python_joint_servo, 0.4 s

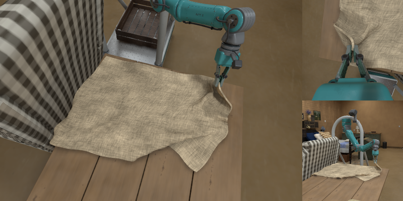R joints -52 47 67 -16 -92 -146, 857 603 900, 44 11 -89, 24 -97 0, 4. Camera 1294 416 1463, -44 -9 -89, -27 96 4
arm.servo_j([-0.906, 0.824, 1.162, -0.283, -1.601, -2.544])
arm.gripper.move(0.004)

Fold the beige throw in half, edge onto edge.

arm.servo_j([-0.874, 0.753, 1.384, -0.301, -1.628, -2.533])
arm.gripper.move(0.006)
